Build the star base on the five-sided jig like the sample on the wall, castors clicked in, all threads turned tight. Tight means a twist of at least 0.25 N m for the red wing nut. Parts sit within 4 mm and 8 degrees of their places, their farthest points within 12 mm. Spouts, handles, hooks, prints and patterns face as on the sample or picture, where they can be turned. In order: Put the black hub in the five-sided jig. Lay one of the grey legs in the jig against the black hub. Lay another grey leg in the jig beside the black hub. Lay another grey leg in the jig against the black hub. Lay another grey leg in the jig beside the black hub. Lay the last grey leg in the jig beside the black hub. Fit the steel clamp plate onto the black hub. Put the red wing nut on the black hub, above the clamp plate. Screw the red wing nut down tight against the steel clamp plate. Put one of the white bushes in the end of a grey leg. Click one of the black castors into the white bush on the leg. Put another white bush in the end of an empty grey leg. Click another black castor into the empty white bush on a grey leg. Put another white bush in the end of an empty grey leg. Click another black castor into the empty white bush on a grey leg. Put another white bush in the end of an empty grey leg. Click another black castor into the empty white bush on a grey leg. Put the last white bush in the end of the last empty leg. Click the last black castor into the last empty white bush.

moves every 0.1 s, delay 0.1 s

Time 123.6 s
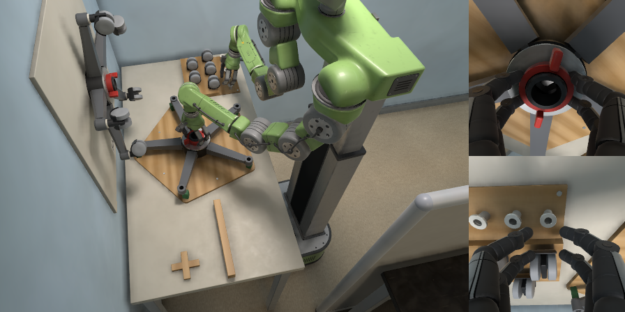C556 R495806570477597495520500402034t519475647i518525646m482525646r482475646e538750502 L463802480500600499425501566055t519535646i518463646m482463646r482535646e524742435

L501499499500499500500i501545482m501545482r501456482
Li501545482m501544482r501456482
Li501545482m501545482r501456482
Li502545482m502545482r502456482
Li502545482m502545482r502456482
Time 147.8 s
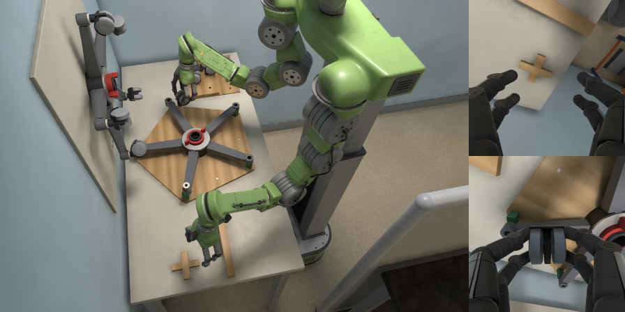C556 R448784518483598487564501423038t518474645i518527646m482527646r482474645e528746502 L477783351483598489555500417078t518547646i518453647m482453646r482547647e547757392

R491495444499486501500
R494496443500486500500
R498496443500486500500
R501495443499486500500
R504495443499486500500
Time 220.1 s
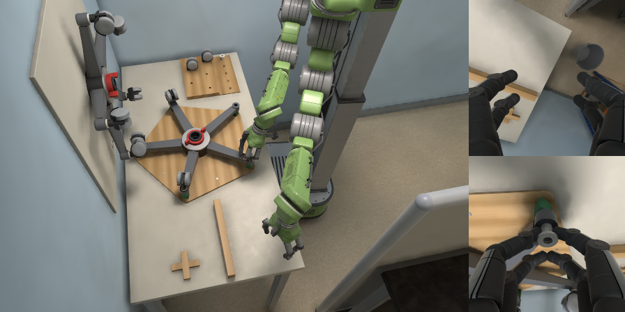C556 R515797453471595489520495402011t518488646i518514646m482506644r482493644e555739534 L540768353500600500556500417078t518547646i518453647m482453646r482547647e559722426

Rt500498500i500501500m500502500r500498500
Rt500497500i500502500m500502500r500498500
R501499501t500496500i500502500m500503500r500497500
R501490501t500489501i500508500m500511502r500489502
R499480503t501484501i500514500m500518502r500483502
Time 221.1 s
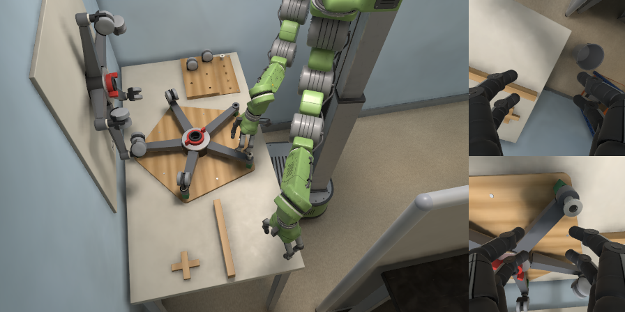C556 R507788464471595490520495402059t519463647i518538647m482535646r482464646e553741540 L540768353500600500556500417078t518547646i518453647m482453646r482547647e559722426

R467501550m500502500r500498500
R468502550
R470502552502500500500 L502499501
R472501552
R473502553
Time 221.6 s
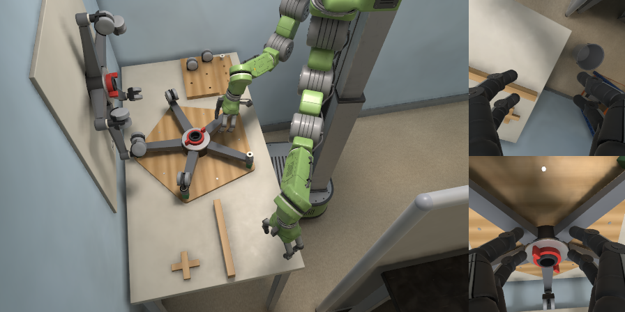C556 R490788489472596490521496402060t519462647i518538647m482538646r482462646e551746556 L540768353500600500556500417078t518547646i518453647m482453646r482547647e559722426

R474502554501501500500
R476502555
R479502555
R480502556501500500500
R482502557502500500500
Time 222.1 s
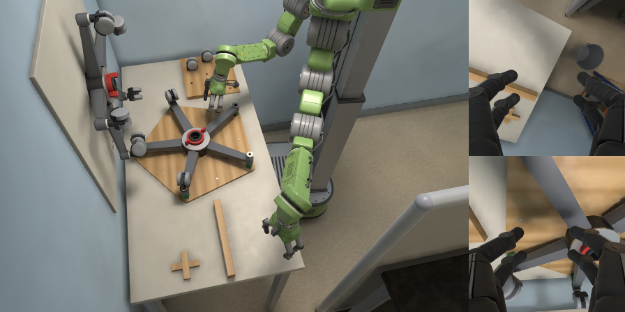C556 R478790517473596491520496402060t519462647i518538647m482538646r482462646e553749568 L540768353500600500556500417078t518547646i518453647m482453646r482547647e560722426

R484502557
R486502558502501499500
R487501558
R489502558
R491502559
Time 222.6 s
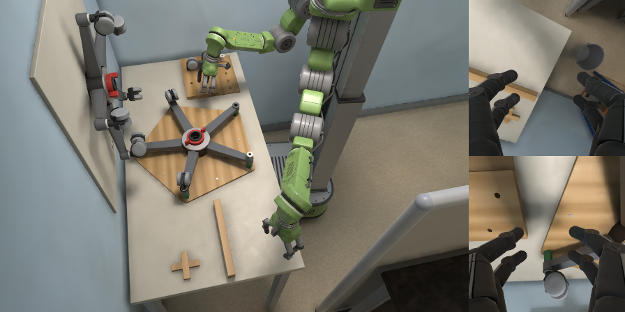C556 R470791546474596492520497402060t519462647i518538647m482538646r482462646e556750576 L540768353500600500556500417078t518547646i518453647m482453646r482547647e560722426

R493502560
R494501560502500499500
R497502559
R498502559
R500503560
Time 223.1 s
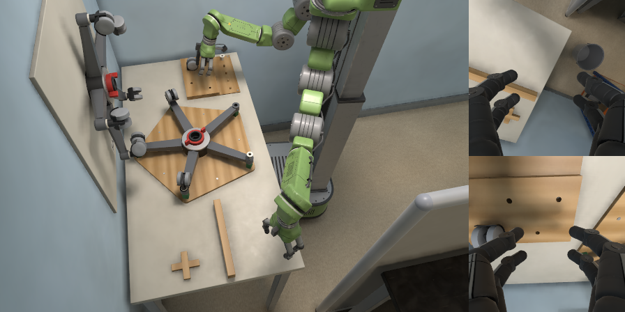C556 R466792576475597493520498402060t519462647i518538647m482538646r482462646e557750580 L540768353500600500556500417078t518547646i518453647m482453646r482547647e560722426

R501502560502501500500
R503502560
R504503559
R505505554501500499500
R505507545
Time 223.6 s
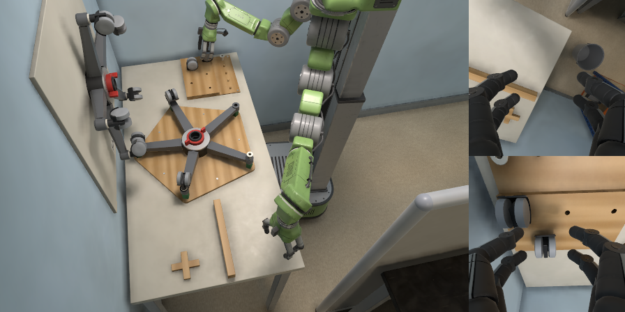C556 R468794609476597494520499402060t519462647i518538647m482538646r482462646e553749586 L540768353500600500556500417078t518547646i518453647m482453646r482547647e560722426

R504506533
R504504522
R502501511
R501500504
R501500501
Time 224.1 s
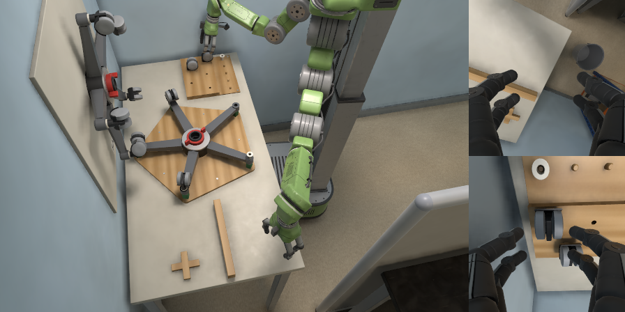C556 R469796619476597495520499402060t519462647i518538647m482538646r482462646e552749589 L540768353500600500556500417078t518547646i518453647m482453646r482547647e560722426

hold
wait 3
R501501501
hold
hold
hold
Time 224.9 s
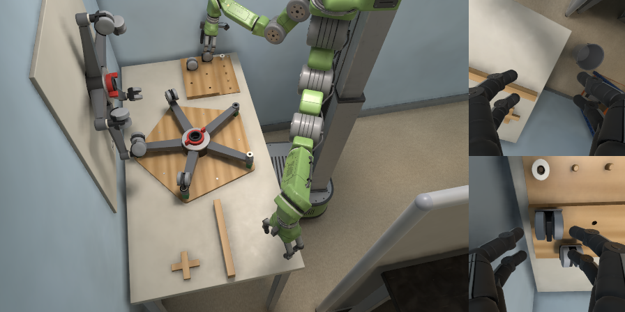C556 R469796619476597495520500402060t519462647i518538647m482538646r482462646e552749589 L540768353500600500556500417078t518547646i518453647m482453646r482547647e560722426

R502507500501500500500
R503514498
R504521498
R502521500
R502518501
R501512501
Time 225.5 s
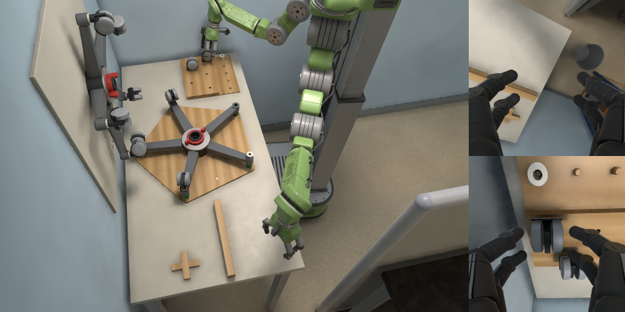C556 R470804618477597496520500402060t519462647i518538647m482538646r482462646e553750588 L540768353500600500556500417078t518547646i518453647m482453646r482547647e560722426

R501507501
hold
hold
hold
R501499500500501500500t500506500i500494500m500495500r500505500
R502500500t500511500i500489500m500489500r500511500
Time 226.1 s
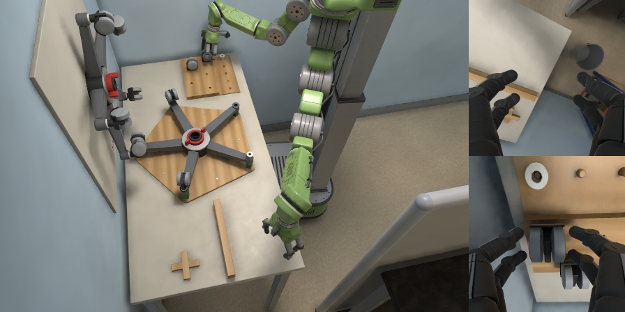C556 R470807618477597496520501402059t519462647i518537647m482538646r482462646e554750588 L540768353500600500556500417078t518547646i518453647m482453646r482547647e560722426

R501500500499500500500t500512500i500488500m500488500r500512500
Rt500501500i500497500m500496500r500504500
R501500501t500513496i500481494m500482495r500518495
Rt500531487i500458480m500459481r500541481
Rt500544475i500443461m500444462r500556462
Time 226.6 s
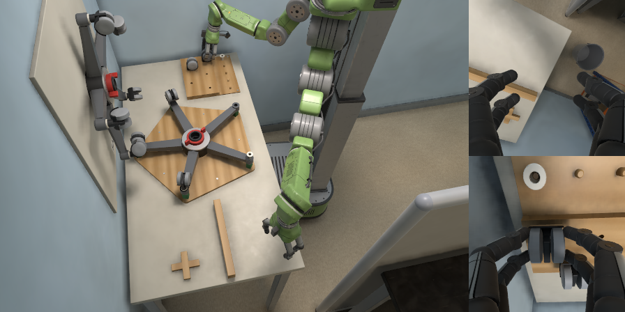C556 R470807618477597495519500402039t519473646i518527646m482527646r482472646e554750588 L540768353500600500556500417078t518547646i518453647m482453646r482547647e560722426

R501498501t500544474i500443460m500444461r500556461
R501489501t500542475r500555462
R501479500t500542476r500554463
R501468494500497500500
R502461485500493500500
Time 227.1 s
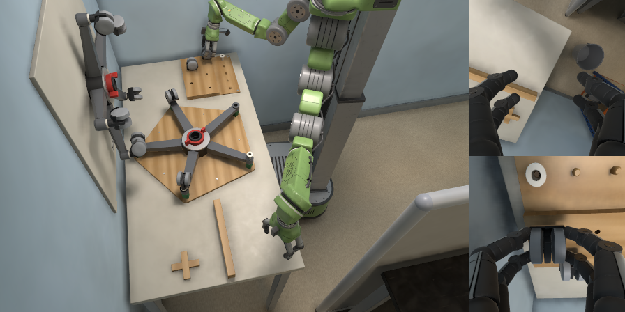C556 R470802618477597495519500402038t519474645i518528646m482527646r482474645e554750588 L540768353500600500556500417078t518547646i518453647m482453646r482547647e560722426

R502461471500487500500
R503468458500481499500
R503479448500477499500
R504488444499475499500
R506494443499474499500
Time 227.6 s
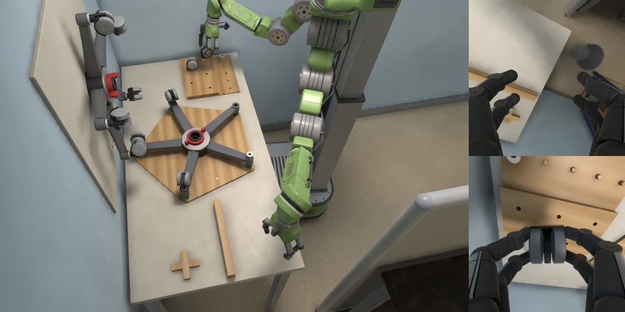C556 R471786598479597490547501411038t519474645i518528646m482527646r482474645e554748585 L540768353500600500556500417078t518547646i518453647m482453646r482547647e560722426

R507495443499474500500
R508495443499474500500
R509496443499474500500
R510496442500474500500
R511496442500474500500
